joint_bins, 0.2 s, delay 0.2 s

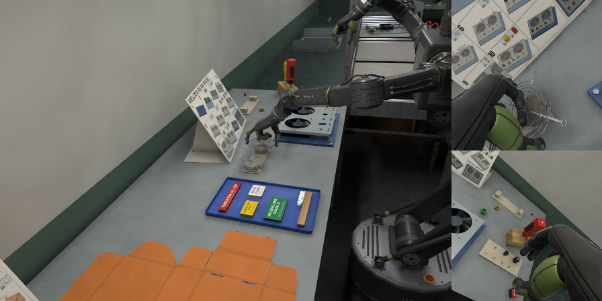R joints 136 69 -99 125 91 -89 55, 394 -272 333, 1 -2 -100, 100 -1 1, 36, tips 15 21 124, 23 72 126, 6 72 125, -10 40 66, -22 39 59. L joints 89 43 -107 76 68 -45 44, 633 272 43, -2 1 -100, -100 3 2, 57, tips 15 -5 124, 19 -31 88, 4 -124 121, -9 -33 68, -19 -34 62. Torso joints 424. Base. Camera 315 1497 690, 33 -82 -47, -94 -34 -7

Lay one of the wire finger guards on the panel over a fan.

128 128 128 128 128 128 128 98 128 128 128 128 128 128 128 128 128 128 128 128 128 128 128 137 129 130 142 126 115 138 144 128 128 128 128 128 128 128 128 128 128 128 128 128 128 128 128 128 128 128
